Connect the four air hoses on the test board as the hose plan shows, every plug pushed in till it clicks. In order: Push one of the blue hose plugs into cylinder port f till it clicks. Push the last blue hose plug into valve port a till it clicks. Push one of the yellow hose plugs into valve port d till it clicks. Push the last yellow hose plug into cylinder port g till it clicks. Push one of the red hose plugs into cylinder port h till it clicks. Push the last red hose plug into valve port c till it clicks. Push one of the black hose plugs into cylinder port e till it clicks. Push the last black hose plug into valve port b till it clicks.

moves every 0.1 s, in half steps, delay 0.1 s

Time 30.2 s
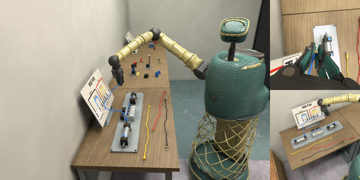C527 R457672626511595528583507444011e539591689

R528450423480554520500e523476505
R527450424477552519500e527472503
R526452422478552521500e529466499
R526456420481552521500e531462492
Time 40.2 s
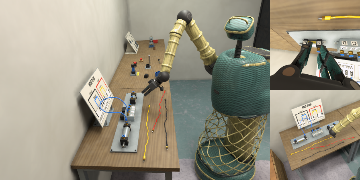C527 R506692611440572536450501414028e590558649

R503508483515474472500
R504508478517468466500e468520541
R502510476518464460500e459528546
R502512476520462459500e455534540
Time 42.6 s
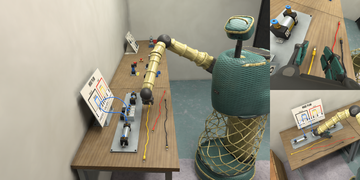C527 R510709599509570571599500487051e550600646

hold
hold
hold
hold
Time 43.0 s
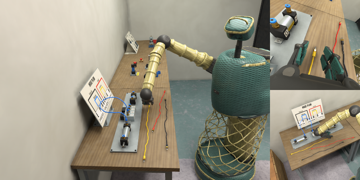C527 R510710600509570571599500487051e550601648

hold
R502500499
R503498498
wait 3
R502506503500500500488
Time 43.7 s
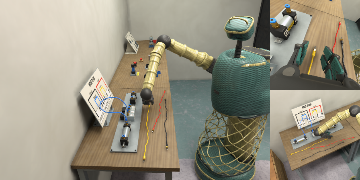C527 R510710600509570571599500487051e550601647

R503514508
R507522513
R509526516
R508526514
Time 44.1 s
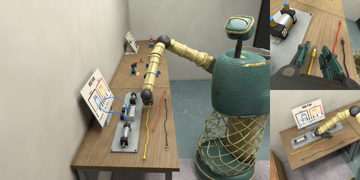C527 R511713602509569571599500487039e549602648

R503522510
R502516506e492512506
R501508502
R501504502
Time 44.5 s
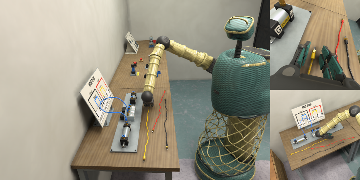C527 R512717604509569571599500487039e548604649

hold
R500500500500500500462
hold
hold
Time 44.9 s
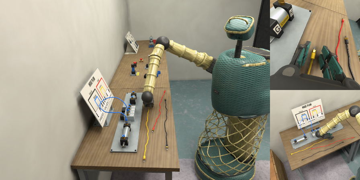C527 R512718604509570571599500487035e548604649

hold
hold
hold
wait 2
R500490500
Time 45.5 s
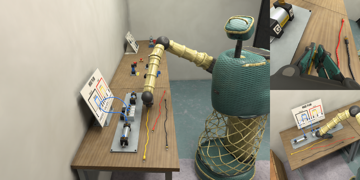C527 R512718604509570571599500487011e548604649

R500478500497500500500
R496462498488502504500
R489452495476504508500
R480448492464506511500e517470586
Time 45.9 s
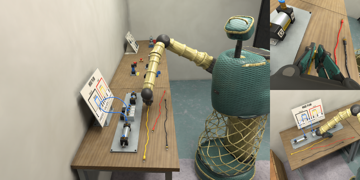C527 R511712604508574567599501486011e549601652

R471448491453508514500e517478613
R466450490444510515500e521486625
R465450488440510516500e525494630
R461456486440510519500e522508627
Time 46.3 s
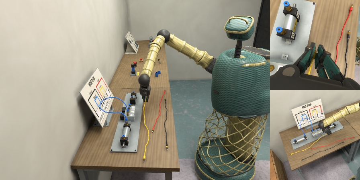C527 R504700601502595531597506478011e555595680

R456462483440510519500e518522620
R449470480438510517500e515536613
R444476481440510516500e512548605
R443480479441510518500e510558599
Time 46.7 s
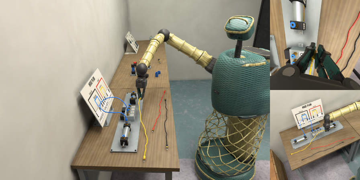C527 R495694598491599494595506469011e557599698

R442480478440510519500
R443486482441510518500
R444490484443510516500
R450500489453508514500
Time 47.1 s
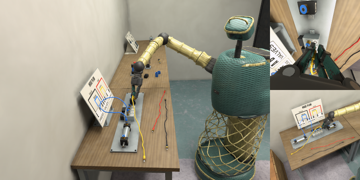C527 R482690594477586455591503460011e559612717

R458506493465506513500
R470508497479504508500
R483508500490502503500
hold
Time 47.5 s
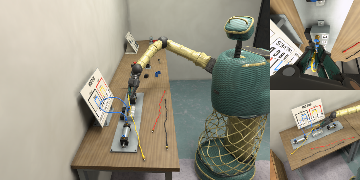C527 R474691593470572438590500456011e559623725

hold
hold
hold
hold
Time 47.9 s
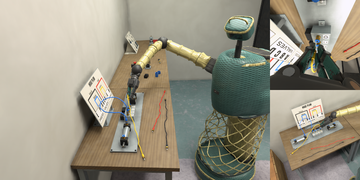C527 R474691593469572438590500456011e559623725

hold
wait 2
R502504499e497508502
R502512499
R503518500
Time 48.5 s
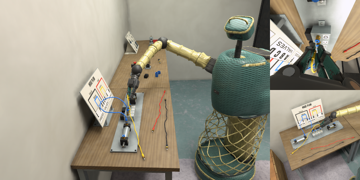C527 R474692593470572438590500456011e558624725

R504520499498500501500
R504520499
R502520499
R502518499502500499500
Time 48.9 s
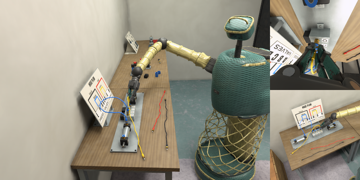C527 R475696593469572437590500456011e558625726

R502520499
R502524499504500499500
R500532500
R500534500505500496500
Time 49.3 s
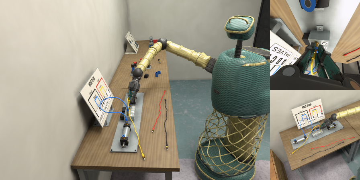C527 R475699593469572438590500456011e557625725

R500542500506500495500e489512488
R500548500510500493500
R499548498
R500546500
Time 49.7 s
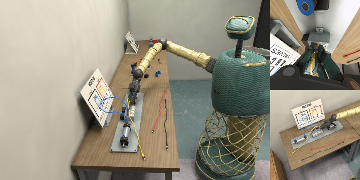C527 R475701593468571438590501455011e557627725

hold
hold
hold
R499534498510500493500
R499522498506500495500
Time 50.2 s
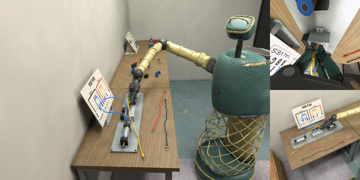C527 R475701593468571437589501455011e557627725

R499508498502500496500
R499498498500500497500
R499496498
hold
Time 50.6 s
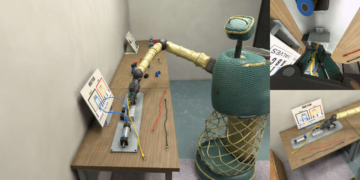C527 R475701593469571437589500455011e557627725

R500496497500500500500
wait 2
R500498500
R500500500500500500516
hold
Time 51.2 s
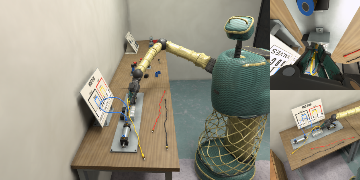C527 R475701593469571437590500456011e557626725

hold
R502502499
hold
hold
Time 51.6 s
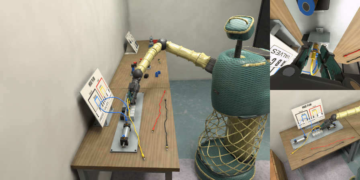C527 R475701593469571437590500455027e557626725

hold
R504496505
R509488513502502499523
R524476520500506493500
R538466519499512486500e526480526
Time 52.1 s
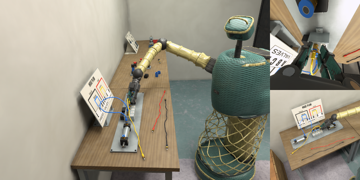C527 R475700595469572438589499455028e558626726

R555454512498522477500e528466519
R564450500497530468517
R560458474496536461500
R547470446497538458500
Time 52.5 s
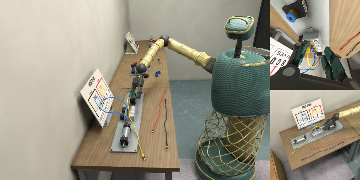C527 R486691598472575441580485442062e564618730

R526490417497538458500
R510500401497538458500e462458396
R502508393496540456500e457472388
R499508390494540457500e459480384
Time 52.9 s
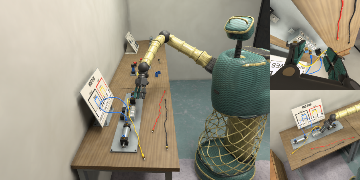C527 R492688582479581446552462423067e560606714

R499510390495538459500e463486386
R499510390495538459500e467494389
R499508390495540459500e469502392
R499508390495540459500e471510395
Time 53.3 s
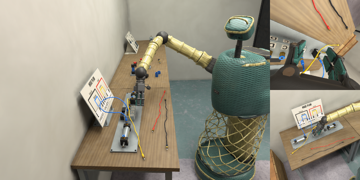C527 R492690558490585447512449415067e552603689

R499508390495538459500e474516395
R498510388494538460500e478522398
R497510389494540460500e482526400
R498508391494540460500e483530401
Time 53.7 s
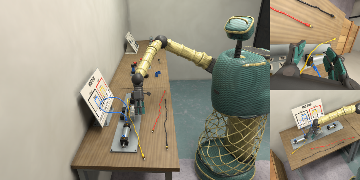C527 R492692531502584446466450421067e545608660

R498508391494540460500e487532403
R498508391495540459500e492536403
R499510390495540459500e494542403
R498510391494540460500e498544408
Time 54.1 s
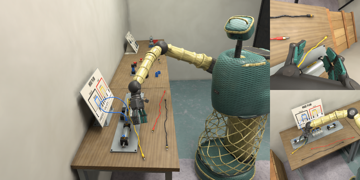C527 R491694507511580441430464438067e543616638

R498512395494538460500e500548411
R499516402495538462500e502548417
R501528416494534467500
R503536429495530472500
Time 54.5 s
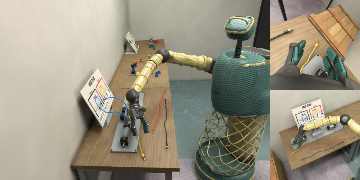C527 R491697485517574435408487462067e544626619

R505542449496522481500
R507540465498514487500
R505528479498508494500
R502518489
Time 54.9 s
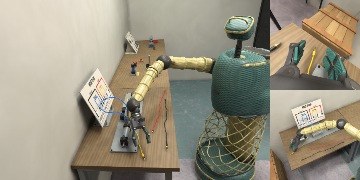C527 R492705475518570431403500475067e544632613

R499508496
hold
hold
R500498500
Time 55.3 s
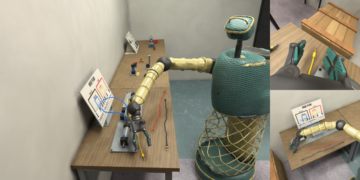C527 R493708473517570431403500476067e544634611

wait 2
R499508496500500500471
R499518491
R497530485499500498500
R496538484
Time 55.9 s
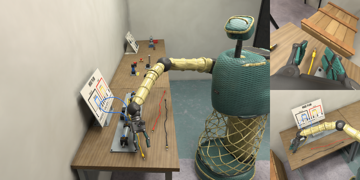C527 R492709472517570431403500476046e544636610

R497538485
R499530488
R501518492
R502510496500502500500
